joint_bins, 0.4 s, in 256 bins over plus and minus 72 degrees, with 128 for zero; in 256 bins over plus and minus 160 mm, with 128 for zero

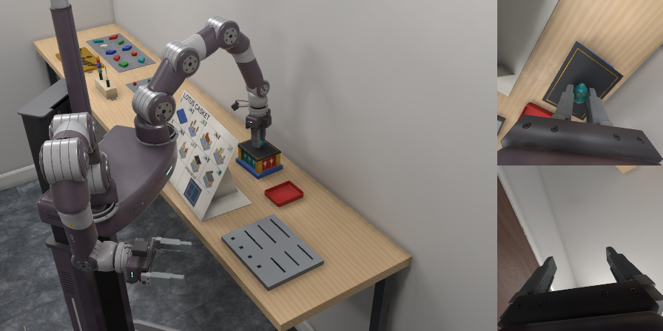R joints 62 20 47 124 -76 -89 -7, 369 -309 276, 97 24 -7, -24 97 5, 94. L joints 58 43 20 94 0 24 -72, 275 534 88, 0 0 -100, 25 97 0, 26. Torso joints 839. Base. Camera 864 -1217 1238, -28 78 -56, 95 32 -2

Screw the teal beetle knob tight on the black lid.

128 128 128 128 128 128 128 255 128 127 129 127 129 129 187 147 128 128 128 128
